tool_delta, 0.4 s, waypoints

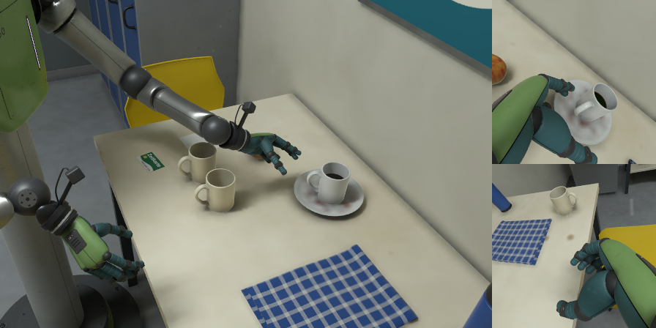R -197 752 632, 62 64 45, 40 24 -88, 60, tips 15 9 124, 21 84 125, 4 84 125, -12 85 122, -28 87 109. L 156 790 984, 77 47 -43, -38 -21 -90, 96, tips 15 12 123, 24 -106 124, 6 -106 125, -10 -40 66, -21 -39 60. Camera 1671, 3 63 77, 100 -5 0

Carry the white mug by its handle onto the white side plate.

R500500500500500500501t500500500i500500500m500499500r500500500l500500500 L508510480500500500500t500499500i500500500m500500500r500500500l500500500
